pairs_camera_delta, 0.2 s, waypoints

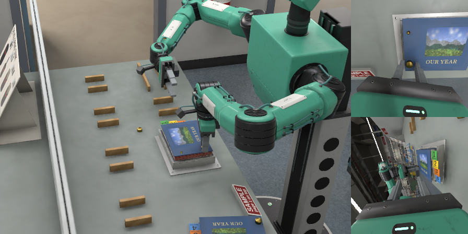R -8 -104 1947, 27 68 -68, -6 72 69, 44. L 97 95 1807, -3 83 56, -7 -56 82, 29. Base. Camera 1170, 3 -82 -57

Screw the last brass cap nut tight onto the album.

R: position x=+0 y=+1 z=+0 rotation rx=+0.1 ry=+0.6 rz=+0.4 | L: position x=+0 y=+0 z=+0 rotation rx=+1.6 ry=-44.4 rz=-30.1 | base forward=+0 left=+1 turn_left=+0.0
